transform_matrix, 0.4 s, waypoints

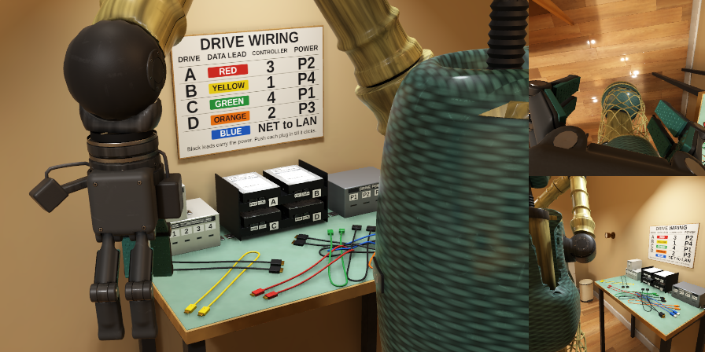R 482 210 313, 0 0 -100, 0 -100 0, 112. Base. Camera 363 774 619, -1 -95 -30, -100 2 -3
matrix: 1.000 0.000 -0.003 0.482 0.000 -1.000 0.000 0.210 -0.003 0.000 -1.000 0.313; gripper: 0.112
base: 0.000 0.000 0.000

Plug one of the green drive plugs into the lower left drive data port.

matrix: 1.000 0.000 0.000 0.480 0.000 -1.000 0.000 0.211 0.000 0.000 -1.000 0.314
base: 0.011 0.000 -0.015
